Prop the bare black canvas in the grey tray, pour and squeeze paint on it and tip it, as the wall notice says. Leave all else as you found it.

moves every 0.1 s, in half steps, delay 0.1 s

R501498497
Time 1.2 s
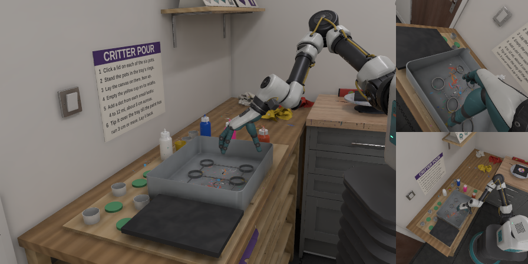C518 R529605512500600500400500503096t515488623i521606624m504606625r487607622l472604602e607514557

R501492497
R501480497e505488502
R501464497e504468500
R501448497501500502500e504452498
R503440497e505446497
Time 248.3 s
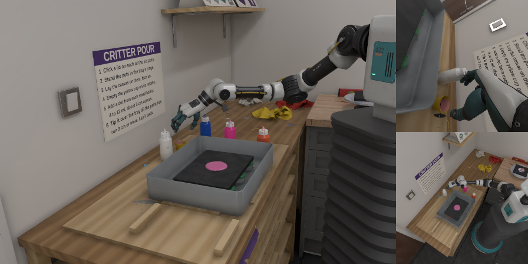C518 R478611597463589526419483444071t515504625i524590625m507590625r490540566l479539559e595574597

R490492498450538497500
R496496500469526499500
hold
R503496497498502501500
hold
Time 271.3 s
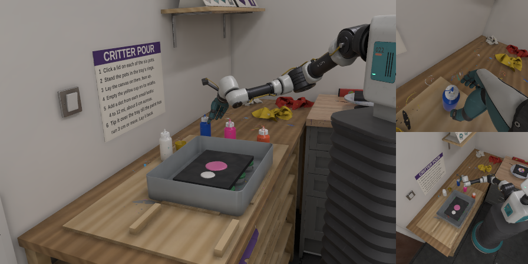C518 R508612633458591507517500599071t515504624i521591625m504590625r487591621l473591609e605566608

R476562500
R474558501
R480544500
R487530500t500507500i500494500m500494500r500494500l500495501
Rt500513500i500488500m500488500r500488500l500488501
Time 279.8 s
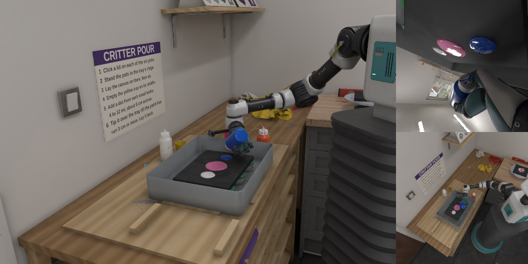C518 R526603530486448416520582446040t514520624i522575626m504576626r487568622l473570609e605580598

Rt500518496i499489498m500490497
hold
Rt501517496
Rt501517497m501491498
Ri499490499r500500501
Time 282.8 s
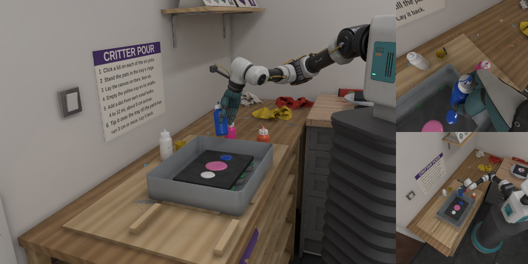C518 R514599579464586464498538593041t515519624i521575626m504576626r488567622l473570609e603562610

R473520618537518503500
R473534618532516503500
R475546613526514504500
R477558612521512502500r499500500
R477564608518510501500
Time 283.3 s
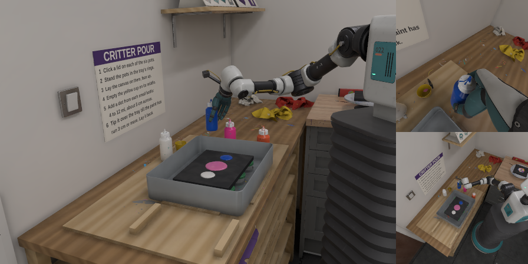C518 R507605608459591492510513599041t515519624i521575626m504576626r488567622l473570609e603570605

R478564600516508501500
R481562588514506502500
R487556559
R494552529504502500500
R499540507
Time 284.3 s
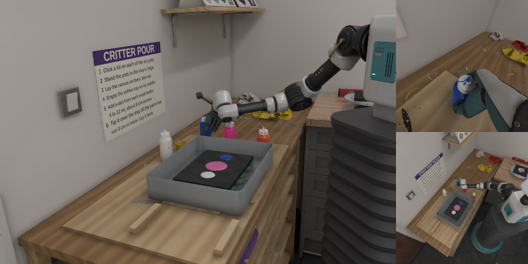C518 R501628633458591507516500599044t515517625i521575626m504576626r487568622l473570609e598582592

Rt500484499i500517499m500517499r500521500l500521499
Ri500515499m500514499r501520500l500520498
Rt500489500r501516500
Rt500497500i500503500m500502500r501508499
hold
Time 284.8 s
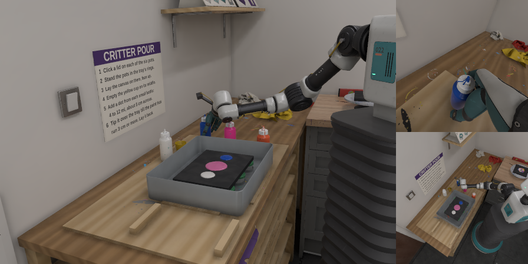C518 R501628634459591507517500599075t515501624i521592625m504592625r487589622l472592608e598582592

hold
Ri500499500
hold
hold
R510474498
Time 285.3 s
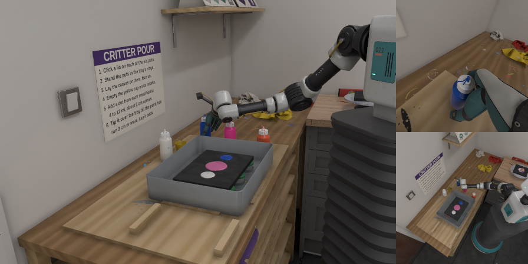C518 R502628633459591507517500599075t515502624i521592625m504592625r488593621l472593608e598582592

R518452496
R527432496
R529428496
R526430495
R520438491498502501500t500502500i500499500r500498500l500499501
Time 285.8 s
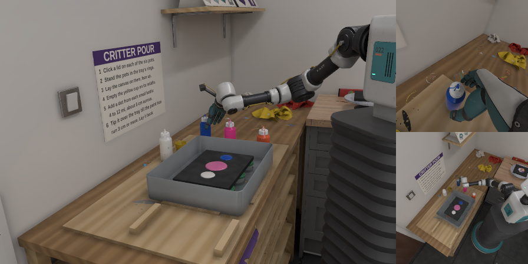C518 R506615633458591507517500599075t515501624i521591625m504592625r488593621l472593608e605569606

R504438476489512501500t500506500i500496500m500498500
R489432461479522498500t500501500i500499500m500499500
R475422441469522494500m500499500
R471422427465514490500t500498500
R475450432471486485500
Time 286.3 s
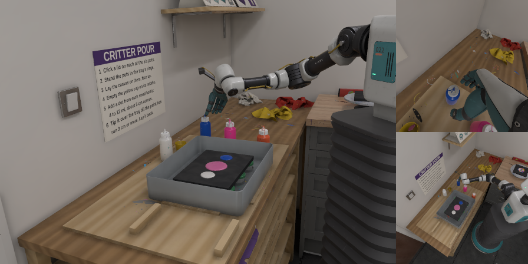C518 R505599624460592498529515594072t515504624i521590625m504591625r488591621l473591609e595564605

R484488446482458480500
R492512459490440478500
R496516462492434482500
R497514464492432484500
R498512461495434485500
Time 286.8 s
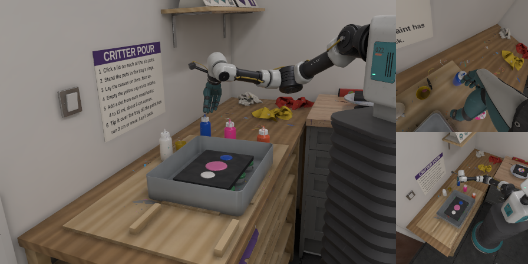C518 R502598611483595474494526596072t515503624i521590625m504591625r488591621l473591609e592565603

R498510461496434486500
R498510461495432489500
R499508465497432493500
R500506467497432495500
R503504468498432496500
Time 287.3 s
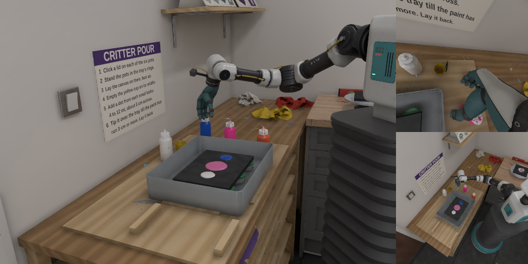C518 R503601602508594468449531580072t515503624i521590625m504591625r488591621l473591609e592565603

R501504469499432498500
R501504469500432500500
R499504470501432502500
R500502471502432504500
R500502471503432507500
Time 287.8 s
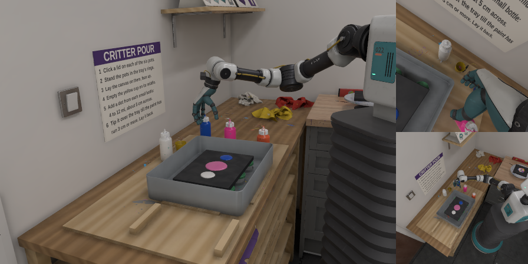C518 R503603595526594478413533538072t515503624i521590625m504591625r488591621l473591609e592564603

R498500472502434510500
R497500475503434512500
R495498476504432514500
R494498477505434515500
R493498475505434520500
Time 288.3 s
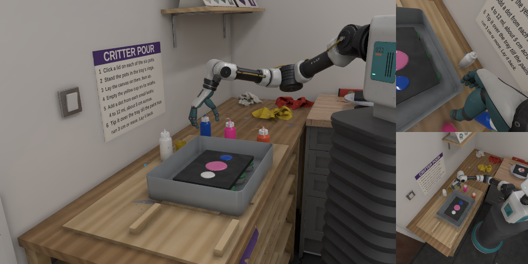C518 R502604589525597499405524478072t515503624i521590625m504591625r488591621l473591609e592564603

R491498476506436522500
R491496476506436523500
R488494475507438525500
R486492474507438530500
R485492476507442530500
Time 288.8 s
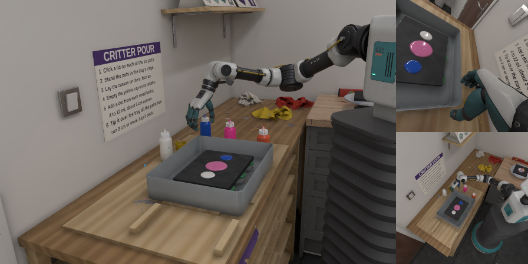C518 R498604584501599512428509431072t515503624i521590625m504591625r488591621l473591609e592564604

R491492484506462522500
hold
hold
R501498497
hold
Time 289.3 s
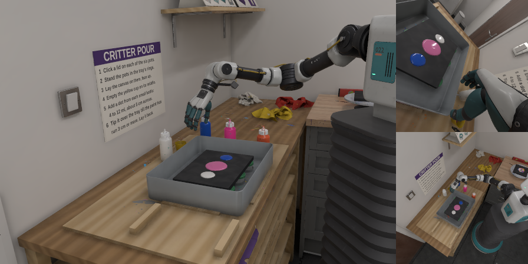C518 R496603582486598514444504417072t515503624i521590625m504591625r488591621l473591609e593563604

hold
R494494487504478514500
R486488478509456529500
R481484473511444539500
R481484473512446541500
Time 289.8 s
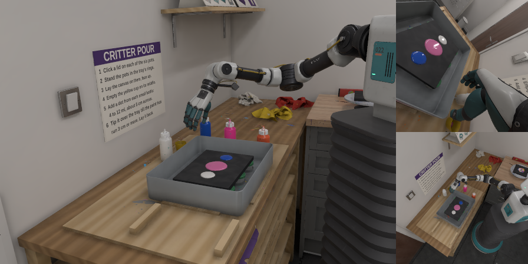C518 R494602580475596514456502410072t515503624i521590625m504591625r488591621l473591609e593564604

R480482472513448542500
R478480471511450543500
R478476471513450547500
R476474467511456548500
R472474449506472546500
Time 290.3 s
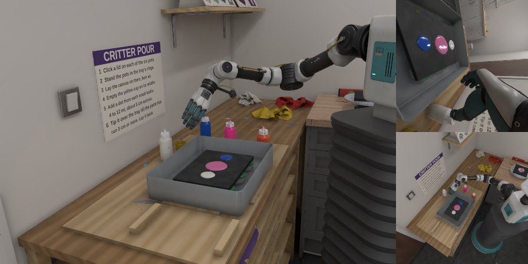C518 R487597573438578503500503400072t515503624i521590625m504591625r488591621l473591609e593563605

R466476430497488541500
R468484426490504527500
R474490439486514513500
R487494462489512505500
hold
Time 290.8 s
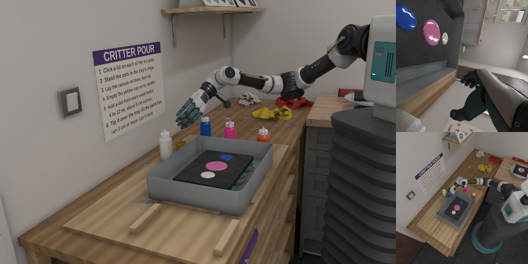C518 R478592557418558496505501400072t515503624i521590625m504591625r488591621l473591609e592574596

hold
hold
hold
hold
hold
